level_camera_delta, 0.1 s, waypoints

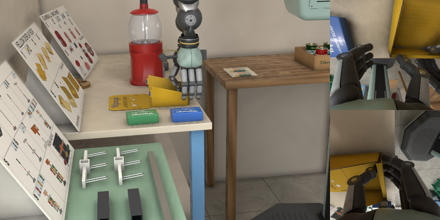R 58 438 1574, -4 100 -7, 99 4 10, 4, tips 0 -20 144, 23 1 145, 0 2 145, -23 2 146. L 64 405 1437, -1 100 9, -11 -9 99, 54, tips 0 36 144, 23 -36 146, 0 -36 147, -23 -36 146. Base. Camera 460, -1 31 95, 100 3 0

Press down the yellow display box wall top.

R499500500500500500496t500510496i500495498m500495498r500493496 L494509498498500499503t500501501i500500500m500500500r500500500 B500500500
